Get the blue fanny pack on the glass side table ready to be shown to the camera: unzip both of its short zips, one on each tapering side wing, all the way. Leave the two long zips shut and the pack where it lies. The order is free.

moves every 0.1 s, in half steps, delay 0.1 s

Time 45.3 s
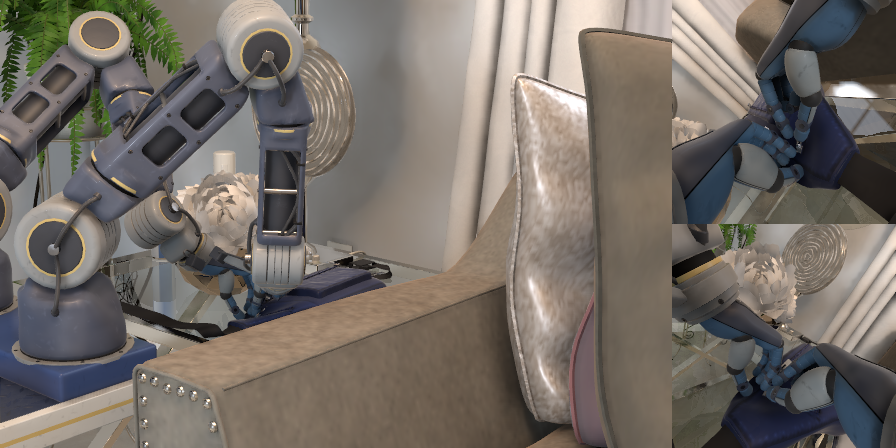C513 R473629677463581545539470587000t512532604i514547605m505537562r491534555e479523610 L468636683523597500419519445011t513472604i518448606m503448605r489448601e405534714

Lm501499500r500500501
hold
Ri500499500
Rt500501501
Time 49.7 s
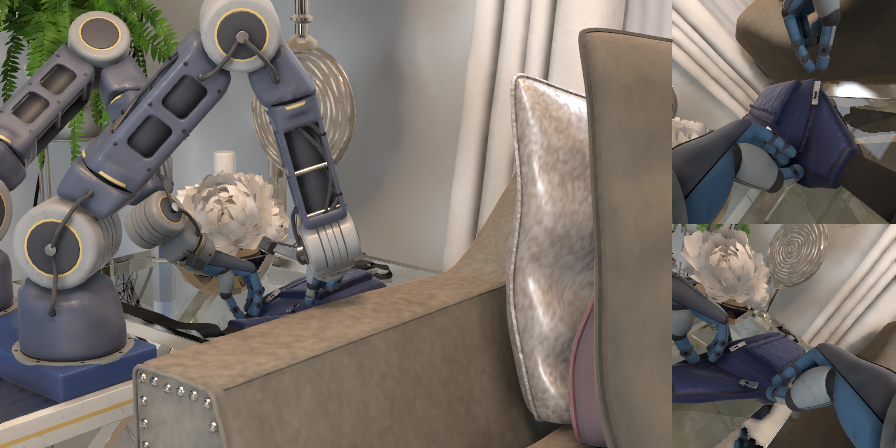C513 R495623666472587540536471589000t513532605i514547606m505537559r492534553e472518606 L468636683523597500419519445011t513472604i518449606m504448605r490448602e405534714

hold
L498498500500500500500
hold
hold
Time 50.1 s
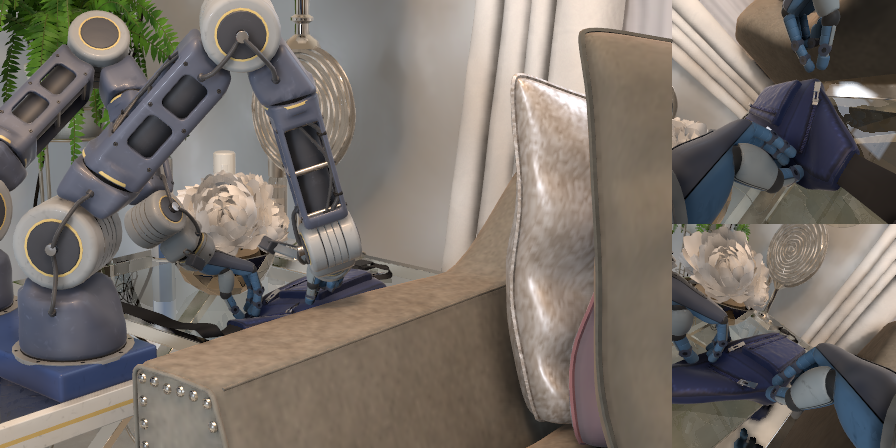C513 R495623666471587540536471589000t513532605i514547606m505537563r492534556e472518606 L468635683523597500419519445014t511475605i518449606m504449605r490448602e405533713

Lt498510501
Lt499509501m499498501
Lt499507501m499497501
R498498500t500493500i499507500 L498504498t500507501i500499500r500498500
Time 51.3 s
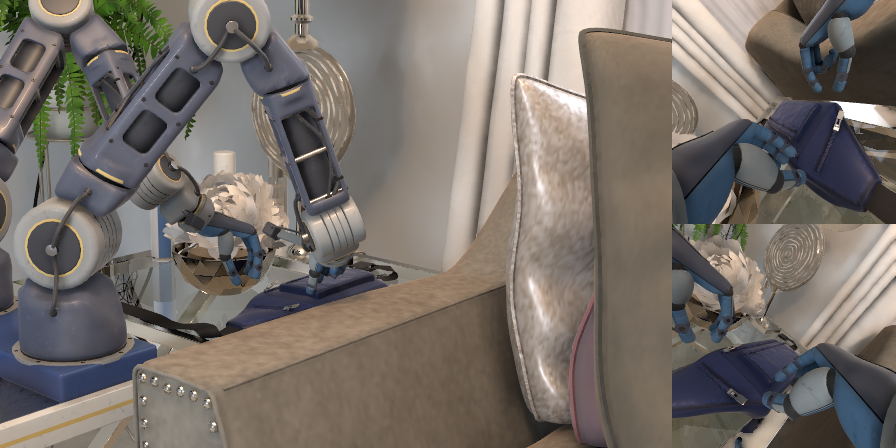C513 R496619668471587540536471589009t513524605i513554606m505537563r492534556e469515607 L468620683523597500419519445018t512477606i518448606m503446606r490447602e392516702

R500490502 L484430480m500497499
R500492500 L484442480
R500496500 L485460485
R500498500 L489476489
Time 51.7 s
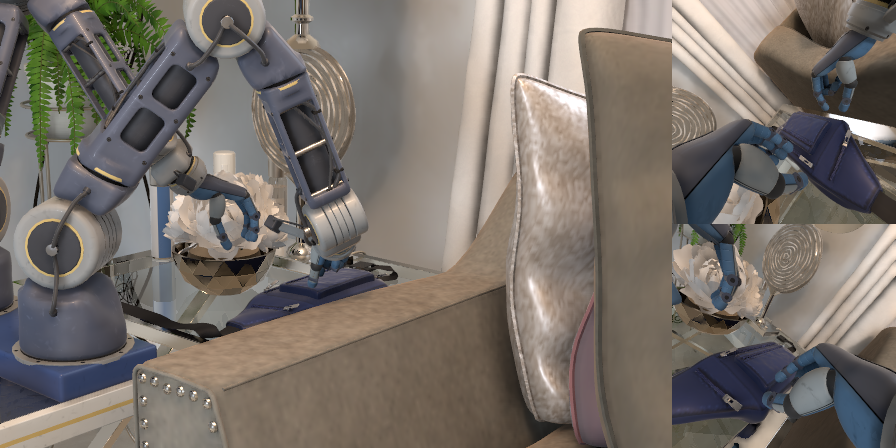C513 R497616668471587540535471589009t513524605i513554606m505537563r492534556e467514608 L465603679523597500419519445029t512482605i518440606m504440605r490439602e379503682

hold
L498496498
hold
hold
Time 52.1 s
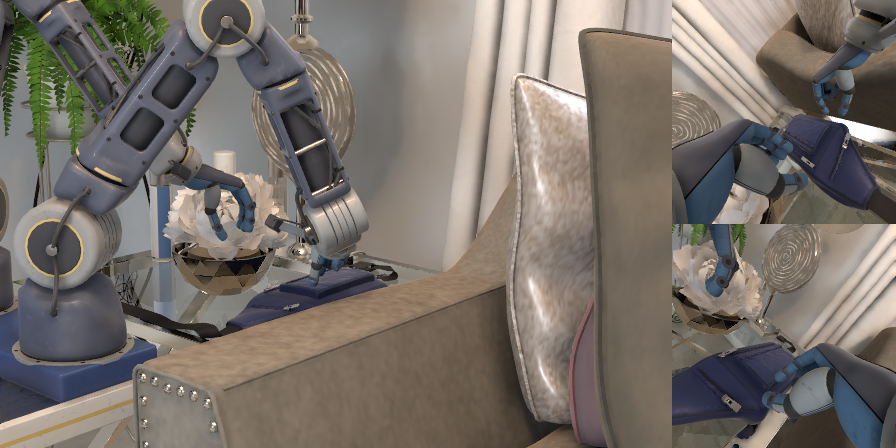C513 R497616669471587540536471589009t513524605i513554606m505537563r492534556e467514608 L464600678523597500419519445029t512482605i518440606m504440605r489439602e376501675

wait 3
R498500500 L498500500
hold
hold
R502498504
R509494527494506499500
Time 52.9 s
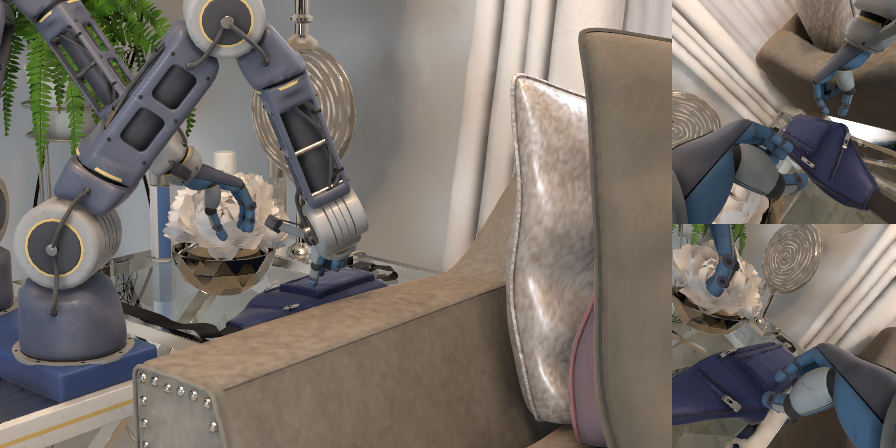C513 R497616669471587540536471589009t513524605i513554606m505537563r492534556e467514608 L464600678523597500419519445029t512482605i518440606m504440605r489439602e376501675

R519490554490514499500
R525488571488516499500
R527490573488516499500
R525494571490514497500
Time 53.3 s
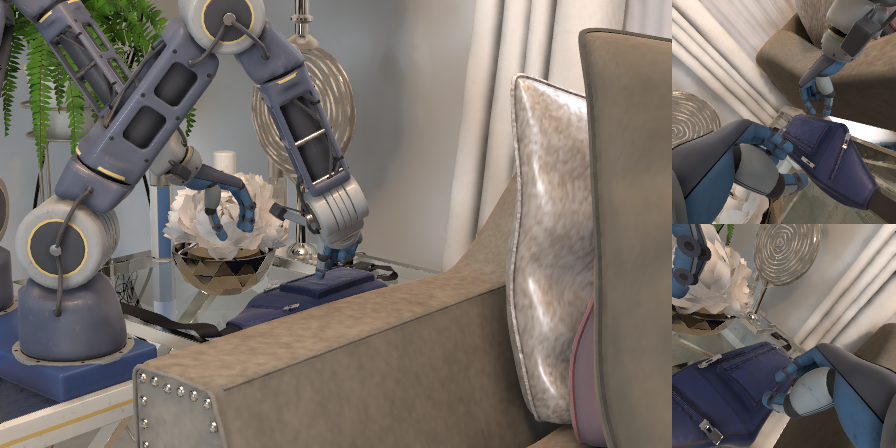C513 R500615678474590536542477588009t513524605i513554606m505537563r492534556e466513613 L464600678523597500419519445029t512482605i518440606m504440605r490439602e376501675

R523500571490512497500
R525506571492512499500
R524510567492512499500
R516524544
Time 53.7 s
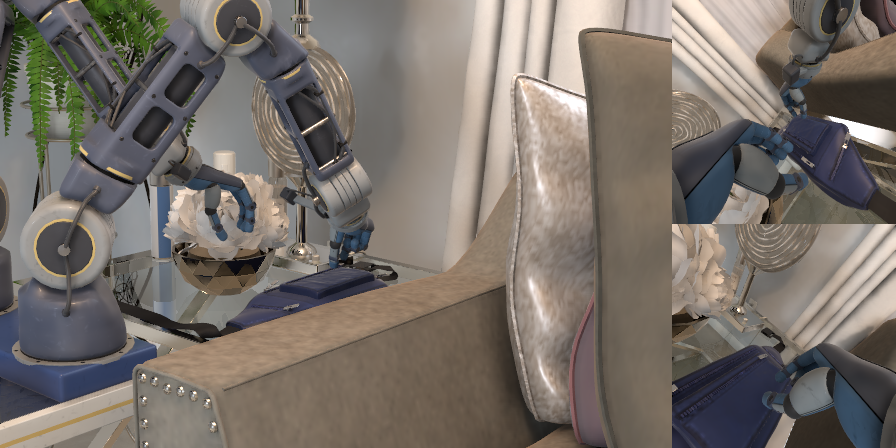C513 R505615692478592532549482585009t513524605i513554606m505537563r492534556e467515621 L464600678523597500419519445029t512482605i518440606m504440605r489439602e376501675

R508536519
R504538504
R502528500
R506514503
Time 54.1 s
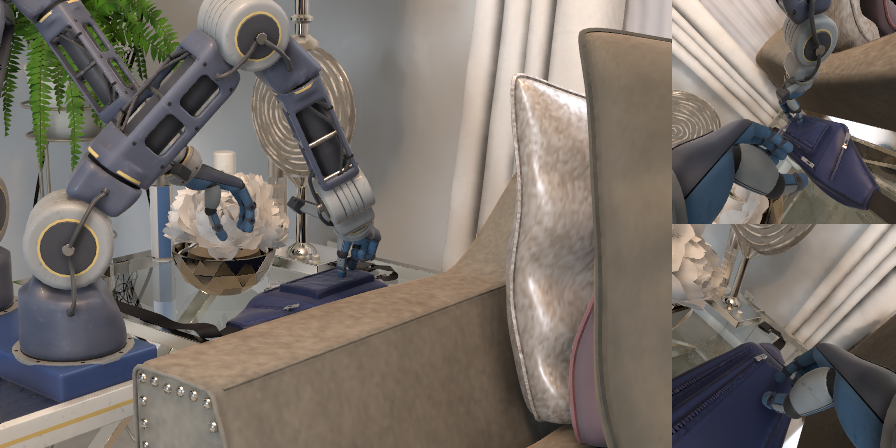C513 R509621699480593530553484584009t513524605i513554606m505537563r492534556e473520626 L464600678523597500419519445029t512482605i518440606m504440605r489439602e376501675

R512504505
R515500508
R517498510e512512499
R519496512e512512499
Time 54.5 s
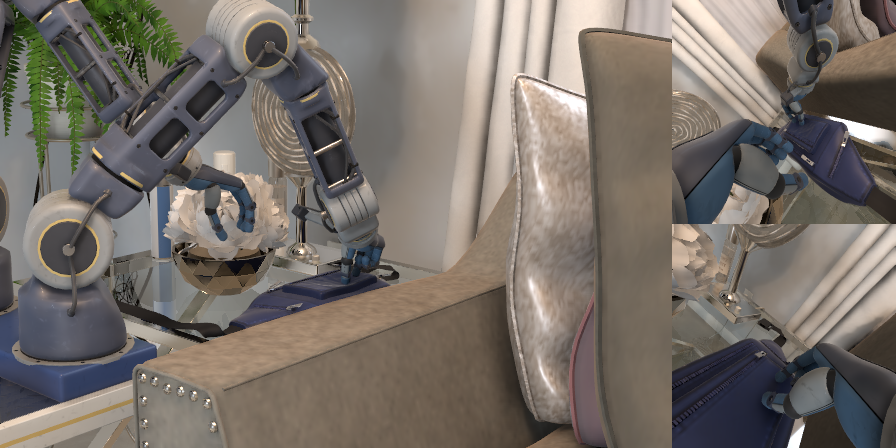C513 R511624701480593531553484584009t513524605i513554606m505537563r492534556e475522627 L464600678523597500419519445029t512482605i518440606m504440605r489439602e376501675

R519498512
R515498510
R510496505t499500500
R504488502
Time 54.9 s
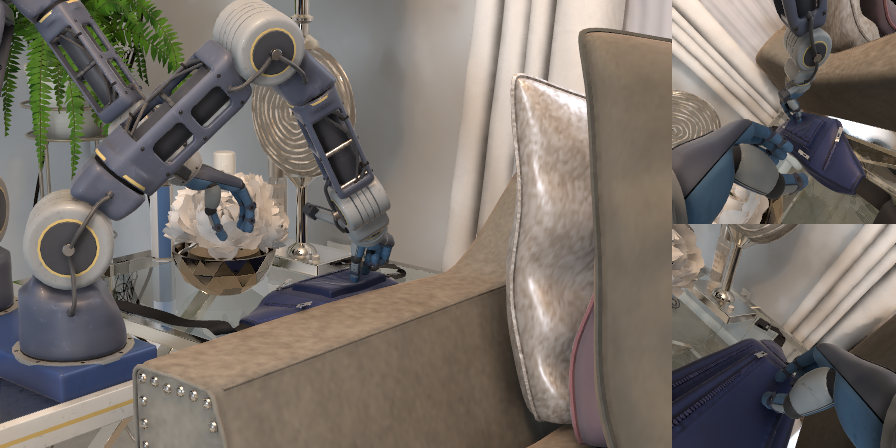C513 R515624703480593530553484584009t513524605i513554606m505537563r492534556e477524627 L464600678523597500419519445029t512482605i518440606m504440605r489439602e376501675

R500478500
R500458496t499500499
R503440490
R512428475
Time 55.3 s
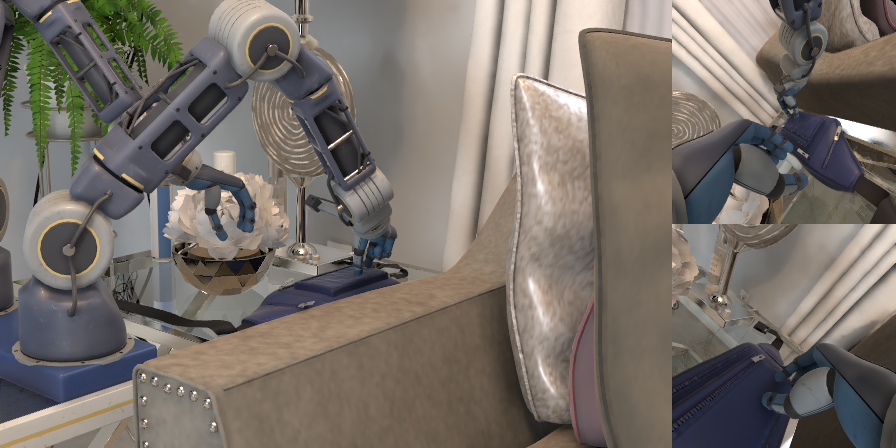C513 R516620703480593531553484584009t512524605i513554606m505537563r492534556e475522627 L464600678523597500419519445029t512482605i518440606m504440605r489439602e376501675

R520426458
R526432442t501500501
R529444434
R524460444
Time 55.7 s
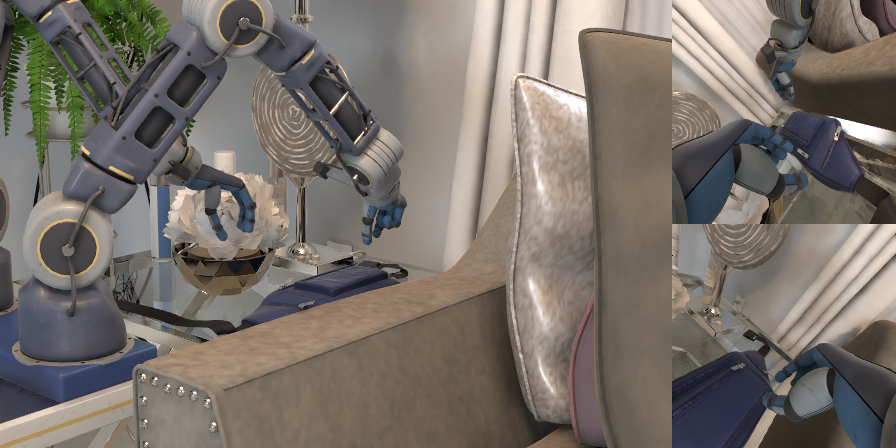C513 R520605696480593531553484584009t512524604i513554606m505537563r492534556e466514623 L464600678523597500419519445029t512482605i518440606m504440605r489439602e376501675

R516474461
R506486480
hold
hold
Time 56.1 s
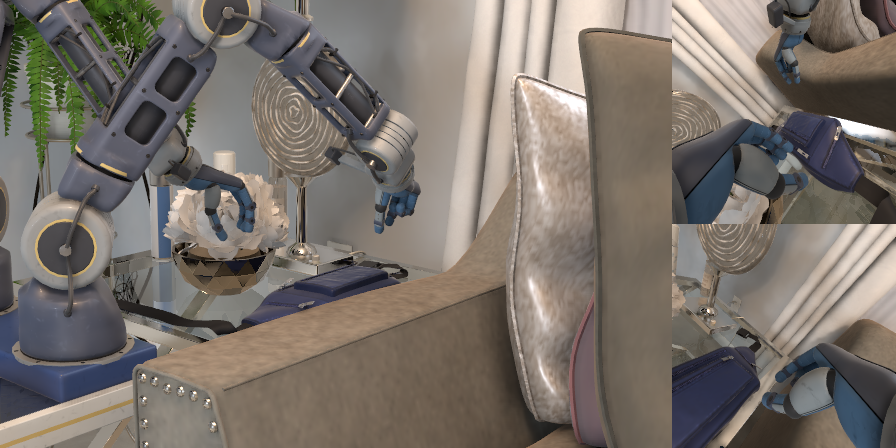C513 R523599687480593531553484584009t513524605i513554606m505537563r492534556e464512620 L464600678523597500419519445029t512482605i518440606m504440605r490439602e376501675

hold
hold
hold
R500498500
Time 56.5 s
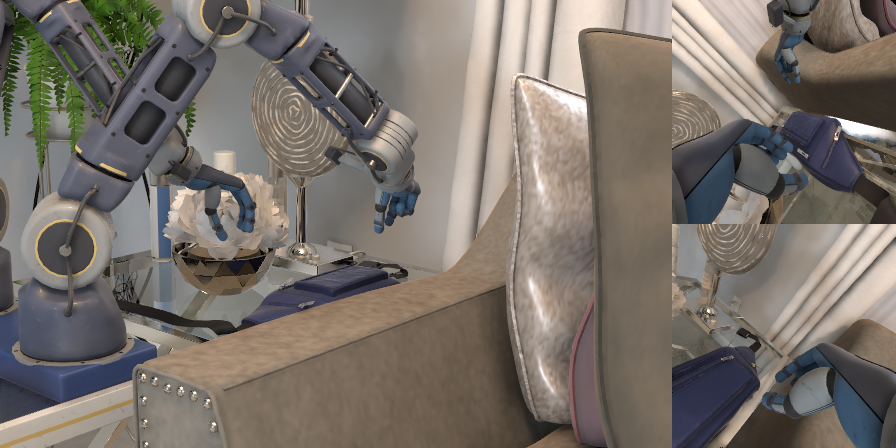C513 R523599687480593531553484584009t513524605i513554606m505537563r492534556e464512620 L464600678523597500419519445029t512482605i518440606m504440605r489439602e376501675

hold
hold
hold
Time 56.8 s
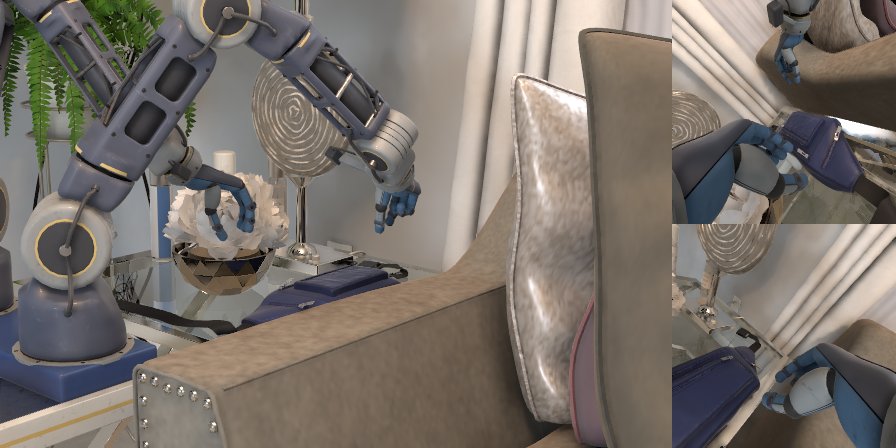C513 R523599687480593531553484584009t513524605i513554606m505537563r492534556e464512620 L464600678523597500419519445029t512482605i518440606m504440605r489439602e376501675

hold
R498498498
done
